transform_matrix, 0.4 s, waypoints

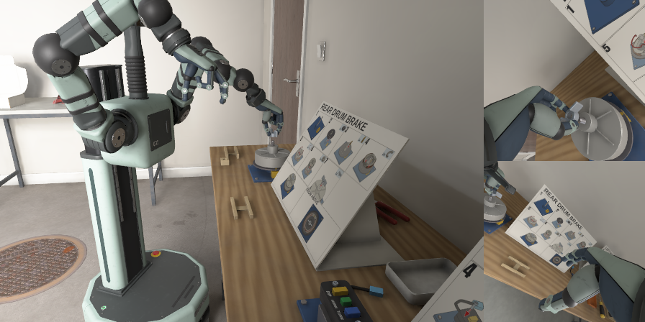R 443 -302 308, -2 0 -100, 98 18 -2, 75, tips 13 -5 104, 20 83 105, 5 83 105, -9 34 56. L 525 51 147, 3 3 -100, -76 -64 -4, 9, tips 13 -24 104, 13 -54 105, 5 -38 53, -8 -36 47. Base. Camera 764 -993 421, -30 89 -33, 95 32 0
right matrix: -0.180 0.984 -0.020 0.443 0.984 0.180 0.000 -0.302 0.003 -0.020 -1.000 0.308; gripper: 0.075; thumb: 0.013 -0.005 0.104; index: 0.020 0.083 0.105; middle: 0.005 0.083 0.105; ring: -0.009 0.034 0.056
left matrix: 0.645 -0.764 0.027 0.525 -0.764 -0.644 0.029 0.051 -0.005 -0.039 -0.999 0.147; gripper: 0.009; thumb: 0.013 -0.024 0.104; index: 0.013 -0.054 0.105; middle: 0.005 -0.038 0.053; ring: -0.008 -0.036 0.047
base: 0.000 0.000 0.000

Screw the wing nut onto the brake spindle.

right matrix: -0.180 0.984 -0.020 0.443 0.984 0.180 -0.001 -0.302 0.003 -0.020 -1.000 0.308; ring: -0.009 0.034 0.055
left matrix: 0.641 -0.767 0.038 0.524 -0.767 -0.642 -0.006 0.054 0.029 -0.026 -0.999 0.135; gripper: 0.000; thumb: 0.014 -0.039 0.099; index: 0.015 -0.039 0.100
